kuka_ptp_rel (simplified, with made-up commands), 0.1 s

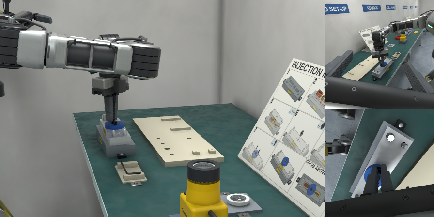R joints 81 20 -88 105 -99 91 -31, 379 -19 78, 0 0 -100, 90 44 0, 7. L joints -13 39 60 128 -41 90 -58, 253 288 318, 34 -94 -7, -89 -29 -35, 110. Torso joints 376. Base. Camera -229 -1406 471, 48 85 -24, 87 -49 0

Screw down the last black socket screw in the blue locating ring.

R: PTP_REL {A1 -0.51, A2 -0.15, A3 0.62, A4 -0.32, A5 -0.40, A6 0.53, A7 12.30}
R: GRIP(0.0)
L: PTP_REL {A1 -0.01, A2 -0.02, A3 0.06, A4 0.02, A5 0.03, A6 0.02, A7 0.01}
